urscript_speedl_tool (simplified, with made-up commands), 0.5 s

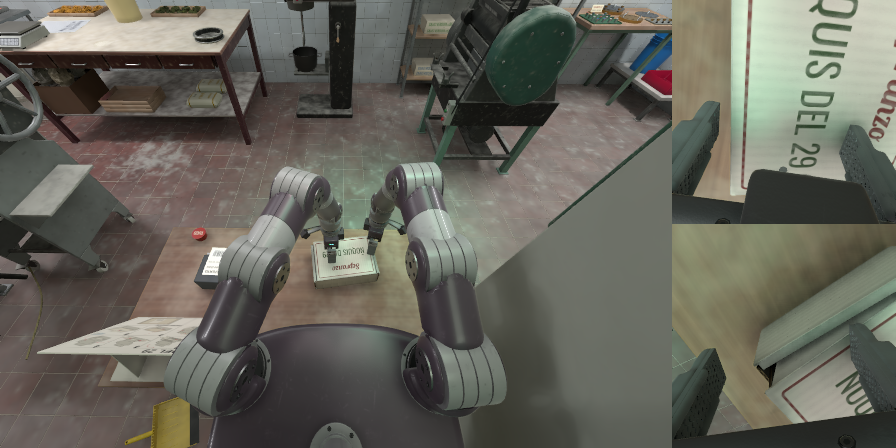R 144 814 501, -1 100 0, -28 -1 -96, 94. L -19 814 470, 0 100 0, 8 0 -100, 94. Base. Head 0 54. Camera 916, 0 81 58, 100 0 0

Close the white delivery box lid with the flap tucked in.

right: speedl(in_tool([0.001, 0.001, -0.014, 0.00, 0.00, 0.00]), a=5)
right: rq_move(0)
left: speedl(in_tool([0.001, -0.020, 0.032, 0.00, 0.00, 0.00]), a=5)
left: rq_move(0)
set_base([0.000, 0.000, 0.000])
set_head([0.00, 0.00])
